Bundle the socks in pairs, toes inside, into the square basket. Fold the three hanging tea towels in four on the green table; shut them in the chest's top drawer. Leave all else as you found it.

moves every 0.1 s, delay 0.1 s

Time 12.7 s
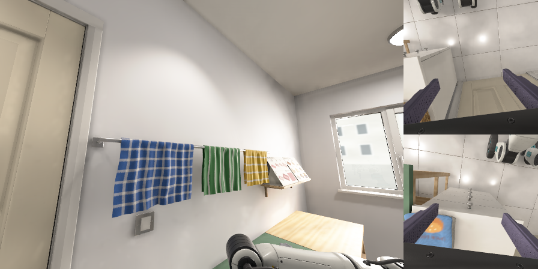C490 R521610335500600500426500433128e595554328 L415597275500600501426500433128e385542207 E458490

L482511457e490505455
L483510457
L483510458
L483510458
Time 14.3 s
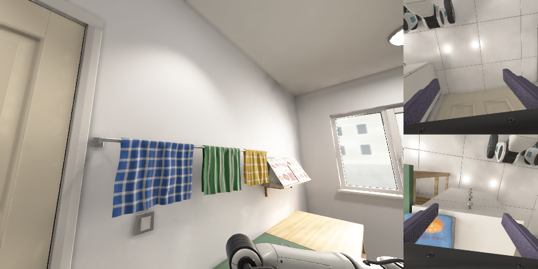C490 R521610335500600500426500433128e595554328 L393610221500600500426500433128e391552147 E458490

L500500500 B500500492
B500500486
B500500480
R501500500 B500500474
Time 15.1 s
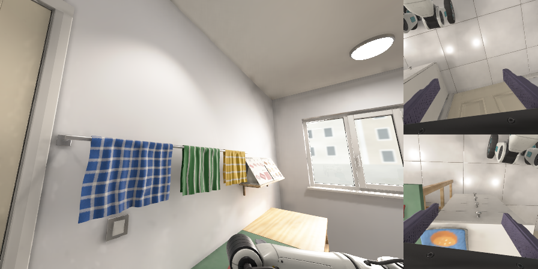C490 R521610335500600500426500433128e595554328 L393610221500600500426500433128e391552147 E458490

B500500449
R501500500 B500500445
B500500441
B500500437
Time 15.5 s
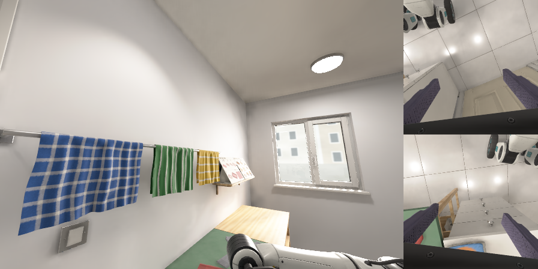C490 R521610335500600500426500433128e595554328 L393610222500600500426500433128e391552147 E458490

B500500433
B500500429
B500500426
B500500424
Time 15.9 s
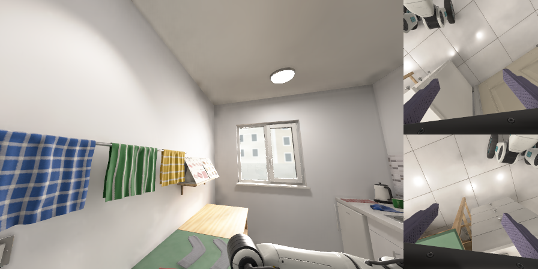C490 R521610335500600500426500433128e595554328 L393610222500600500426500433128e391552147 E458490

L500500501 B500500422
B500500420
B500500419
B500500418
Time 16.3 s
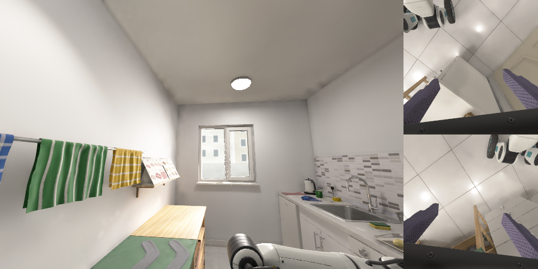C490 R521610335500600500426500433128e595554328 L393610222500600500426500433128e391552147 E458490

B500500417
B500500417
B500500417
B500500417
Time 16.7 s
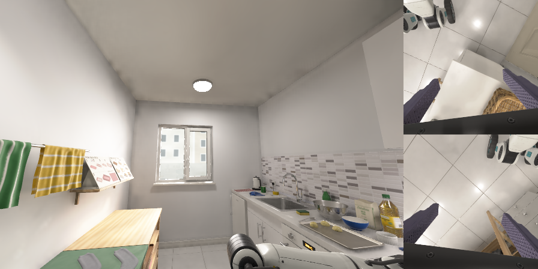C490 R521610335500600500426500433128e595554328 L393610222500600500426500433128e391552147 E458490

B500500418
B500500420
B500500422
B500500424
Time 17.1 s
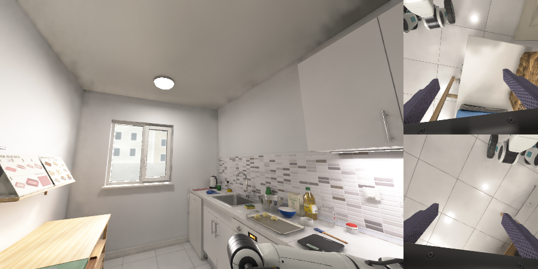C490 R521610335500600500426500433128e595554328 L393610222500600500426500433128e391552147 E458490

B500500426
B500500429
B500500432
B500500436
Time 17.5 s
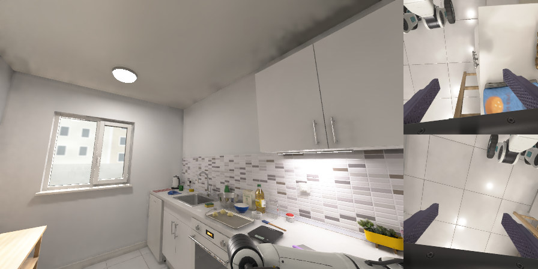C490 R521610335500600500426500433128e595554328 L393610222500600500426500433128e391552147 E458490

B500500439
L500499499 B500500443
B500500448
B500500453
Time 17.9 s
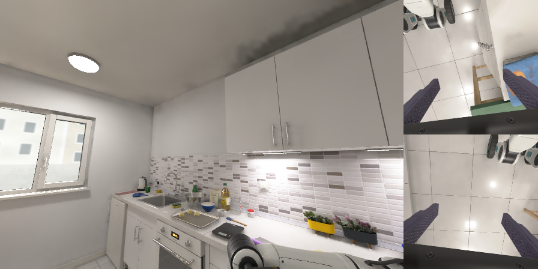C490 R521610335500600500426500433128e595554328 L393610222500600500426500433128e391552147 E458490

B500500458
B500500463
B500500468
R499500500 B500500473
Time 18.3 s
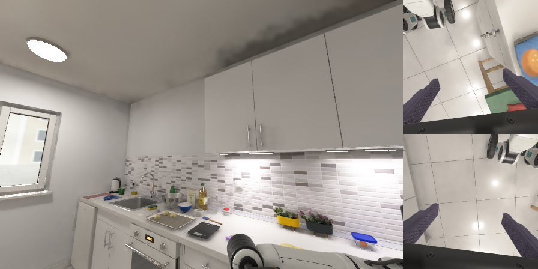C490 R521610335500600500426500433128e595554328 L393610222500600500426500433128e391552147 E458490

B500500479
L500501499 B500500485
B500500490
L500500499
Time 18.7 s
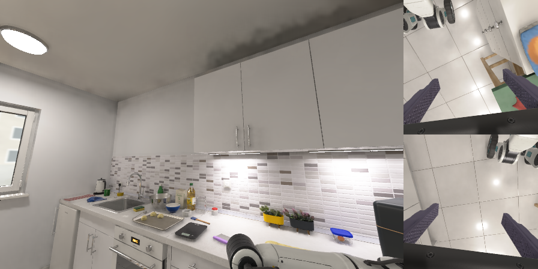C490 R521610335500600500426500433128e595554328 L393610221500600500426500433128e391552147 E458490

B502500500
B507500500
B513500500
B518500500
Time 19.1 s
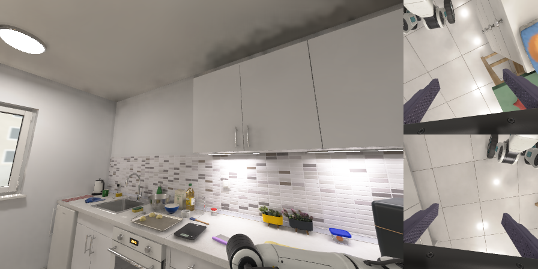C490 R521610335500600500426500433128e595554328 L393610221500600500426500433128e391552147 E458490

B523500500
R499500500 B528500499
B533500499
B537500500
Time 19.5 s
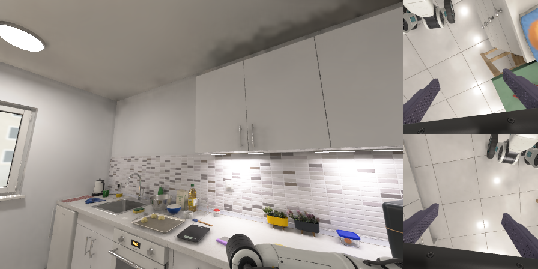C490 R521610335500600500426500433128e595554329 L393610221500600500426500433128e391552147 E458490

B542500500
B546500500
B550500500
B554500500
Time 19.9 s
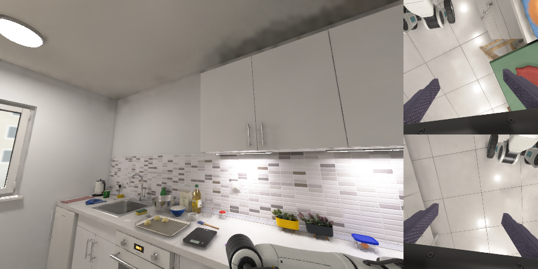C490 R521610335500600500426500433128e595554329 L393610221500600500426500433128e391552147 E458490

B557500499
B560500499
B563500499
B566500500
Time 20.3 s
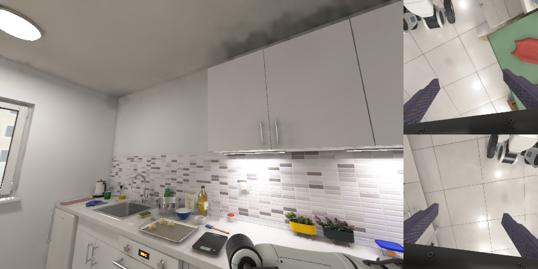C490 R521610335500600500426500433128e595554329 L393610221500600500426500433128e391552147 E458490

B568500500
B569500500
B570500499
B572500499
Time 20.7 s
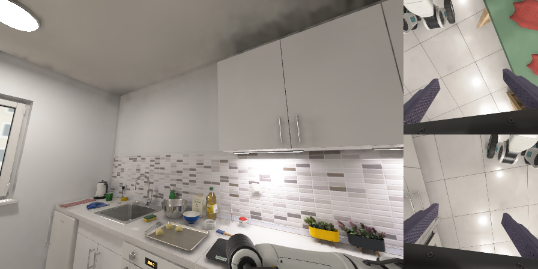C490 R521610335500600500426500433128e595554329 L393610221500600500426500433128e391552147 E458490

B572500499
B572500500
B572500500
B572500499
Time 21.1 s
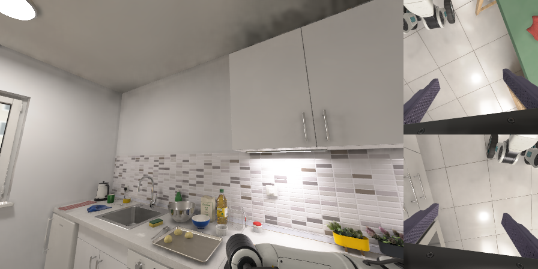C490 R521610335500600500426500433128e595554329 L393610221500600500426500433128e391552147 E458490

B570500499
B569500500
B567500500
B565500499
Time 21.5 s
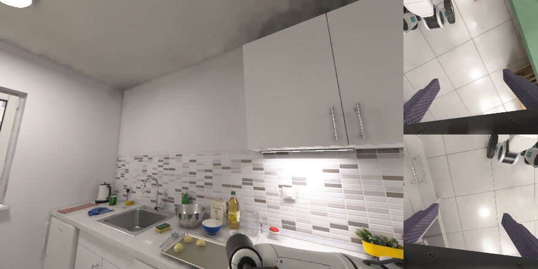C490 R521610335500600500426500433128e595554328 L393610221500600500426500433128e391552147 E458490

B562500499
B559500500
B556500500
B553500500
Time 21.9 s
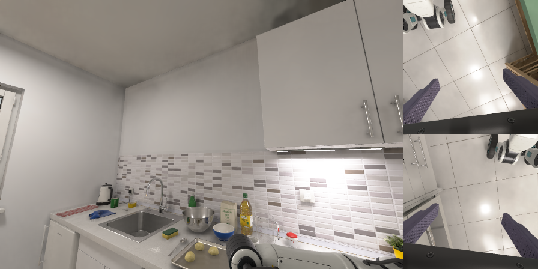C490 R521610335500600500426500433128e595554328 L393610221500600500426500433128e391552147 E458490

B549500499
B545500499
B541500500
B536500500
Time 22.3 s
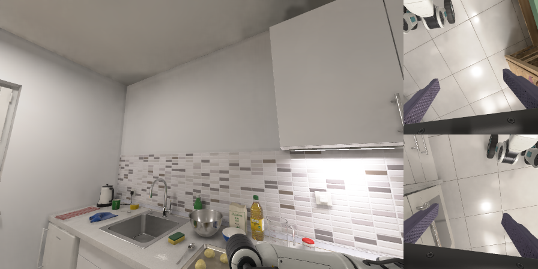C490 R521610335500600500426500433128e595554328 L393610221500600500426500433128e391552147 E458490

B531500500
B526500500
B522500500
B517500500
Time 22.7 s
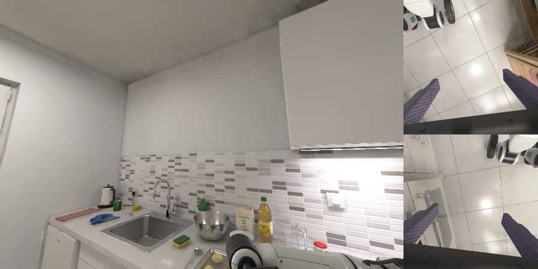C490 R521610335500600500426500433128e595554328 L393610221500600500426500433128e392552147 E458490

B511500500
B505500500
B501500501
B501500505
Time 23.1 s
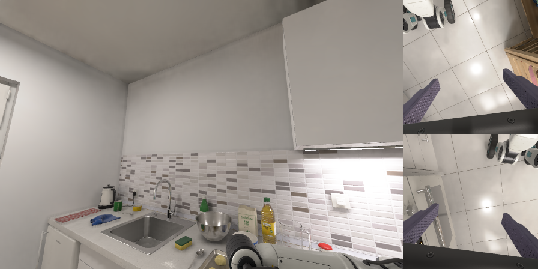C490 R521610335500600500426500433128e595554328 L393610221500600500426500433128e391552147 E458490

B503500511
B504500517
B506500523
B507500528
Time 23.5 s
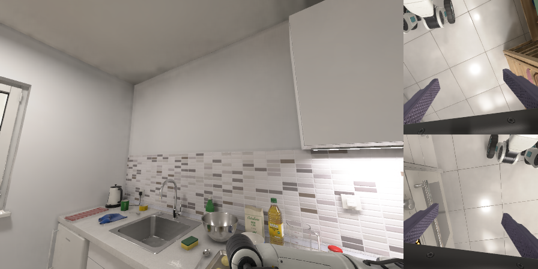C490 R521610335500600500426500433128e595554329 L393610221500600500426500433128e391552147 E458490

B508500533
B509500539
R499500500 L500500499 B510500544
B511501549
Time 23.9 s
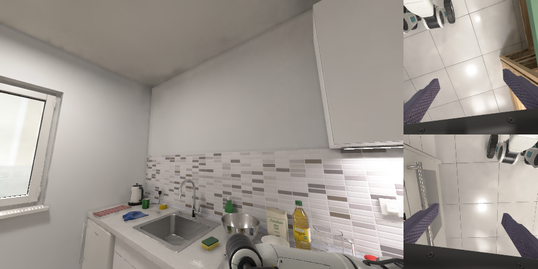C490 R521610335500600500426500433128e595554329 L393610221500600500426500433128e391552147 E458490

B513501553
B514501558
B514501562
B515501565
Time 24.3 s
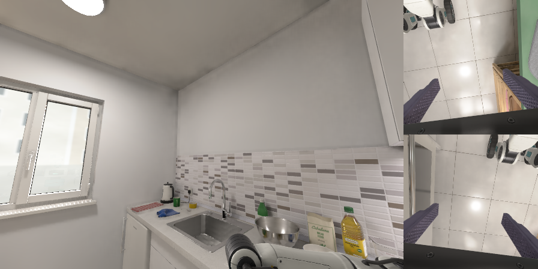C490 R521610335500600500426500433128e595554329 L393610221500600500426500433128e392552146 E458490

L500500499 B516501569
B516501572
B517501575
B518501577
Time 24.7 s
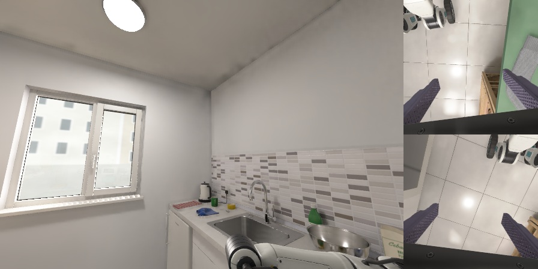C490 R521610335500600500426500433128e594554329 L393610221500600500426500433128e392552146 E458490

R499500500 B518501579
B519501581
L500500499 B519501582
B519502583
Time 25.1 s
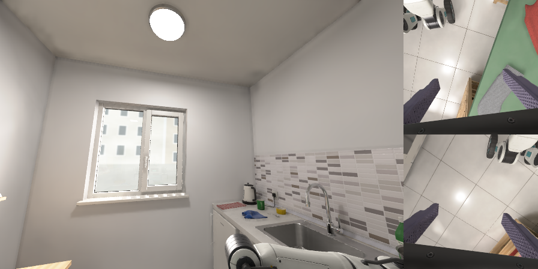C490 R520610335500600500426500433128e594554329 L393610221500600500426500433128e392552146 E458490

B519502583
B519502583
B519501583
B519501582
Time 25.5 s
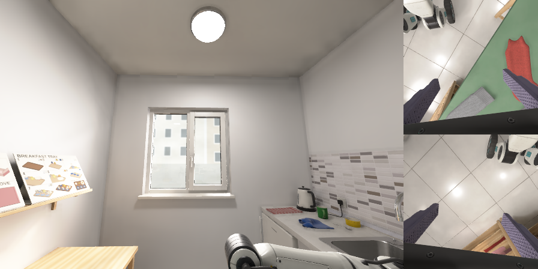C490 R520610335500600500426500433128e594554329 L393610221500600500426500433128e392552146 E458490

B519501581
B518501579
B518501577
B517502575
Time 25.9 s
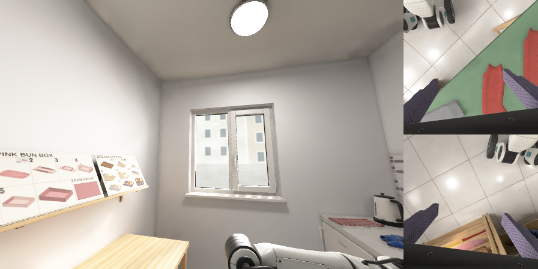C490 R520610335500600500426500433128e594554329 L393610221500600500426500433128e392552146 E458490

B517502572
B516501569
B515500565
R501500500 B514501562
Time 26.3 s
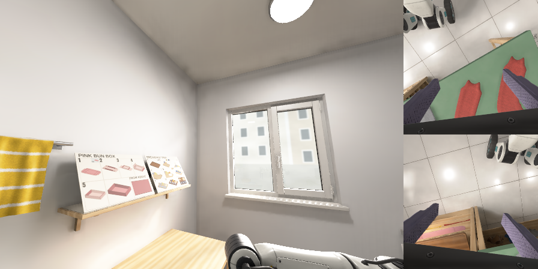C490 R520610335500600500426500433128e594554329 L393610221500600500426500433128e392552146 E458490

B513501558
B513501554
L500500501 B512500549
B510500544
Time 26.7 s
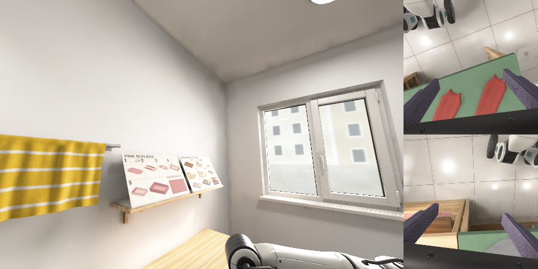C490 R521610335500600500426500433128e595554329 L393610221500600500426500433128e392552146 E458490

R501500500 B508500539
B508500533
B507500528
B505500523
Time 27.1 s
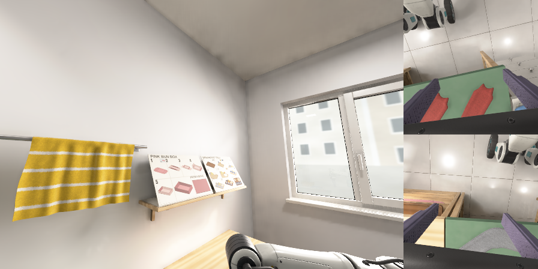C490 R521610335500600500426500433128e595554329 L393610221500600500426500433128e392552146 E458490

B504500517
R501500500 L500500500 B503500511
L500500501 B501500506
hold
